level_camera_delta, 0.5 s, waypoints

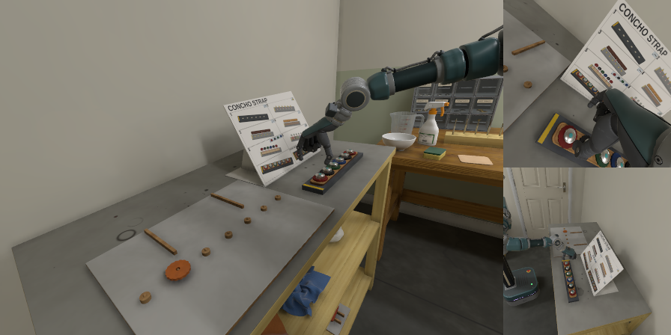R 174 266 689, 0 100 0, -76 0 65, 49, tips 15 4 122, 15 92 124, 6 44 74, -10 40 66, -21 39 60. Base. Camera 352, -3 37 93, 100 9 0

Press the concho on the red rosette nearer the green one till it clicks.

R547426461500500500509t500494502i500504501m500500500r500500500l500500500 B500500500
